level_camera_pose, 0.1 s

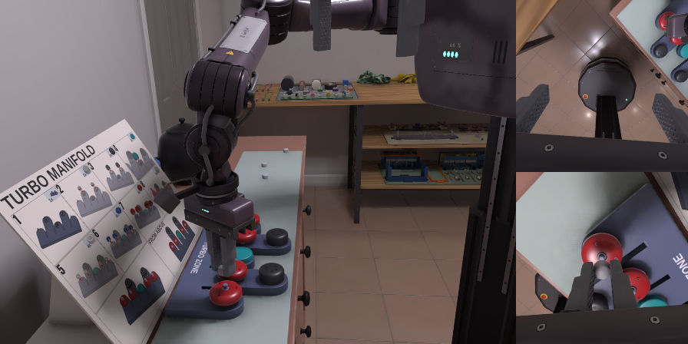R -75 384 599, 0 100 0, -75 0 66, 17. L 107 39 479, 0 100 0, -56 0 83, 110. Camera 475, -2 35 93, 100 5 0
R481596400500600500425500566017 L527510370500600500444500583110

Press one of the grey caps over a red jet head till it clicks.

R481600400500600500425500566000
